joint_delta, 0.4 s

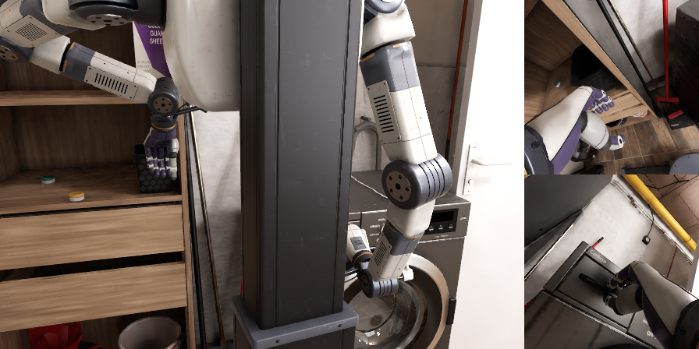R joints -19 12 -4 46 16 76 3, 325 -338 789, 91 -10 -41, 41 -4 91, 3, tips 16 37 124, 22 54 126, 4 56 125, -12 57 122, -28 53 110. L joints 82 36 -118 121 35 -73 110, 441 107 1000, -12 -3 -99, -99 -11 12, 60, tips 15 -10 124, 21 -84 125, 4 -84 125, -12 -85 122, -27 -83 111. Torso joints 887. Base. Camera -583 221 1263, 91 -33 -26, -34 -94 0

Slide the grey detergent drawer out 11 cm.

R462496502508500529501497t504532484i497480491m501491496r501494497l501497499 Lt500500500i500500500m500500500r500500500l499497498 B500500500
